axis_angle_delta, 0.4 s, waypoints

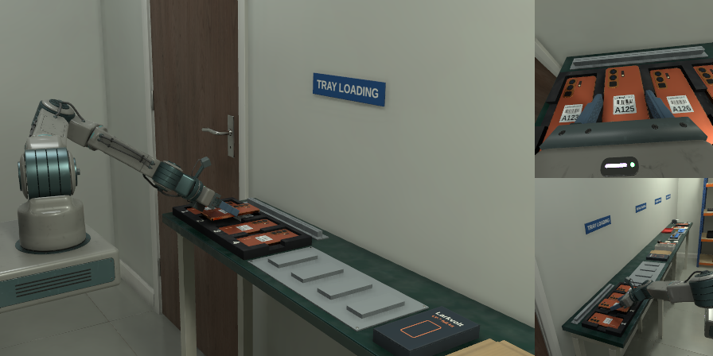R 610 142 51, 83 -4 -55, -4 -100 0, 77. Base. Camera -320 -1430 618, 55 80 -25, 83 -56 0

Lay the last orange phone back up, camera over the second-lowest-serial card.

position: -0.1 0.1 -0.7; rotation: -0.27 -0.95 -0.18 0.5; gripper: 6.9
base: 0.0 0.0 0.0
